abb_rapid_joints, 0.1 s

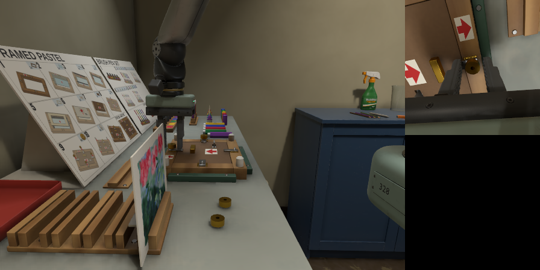R joints 24 42 -15 99 15 40 51, 483 -303 45, 0 0 -100, 99 -12 0, 30. Torso joints 513. Base. Camera 392 326 219, 2 -97 -23, -100 -2 0
MoveAbsJ [23.5,42.3,-14.6,99.4,15.4,40.1,50.6], vmax, fine, tool0;
g_MoveTo 30.4;
Set_torso [513.2];
Set_base [0.0,0.0,0.0];

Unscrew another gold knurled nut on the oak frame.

MoveAbsJ [18.3,43.5,-21.8,99.4,22.8,41.4,73.4], vmax, fine, tool0;
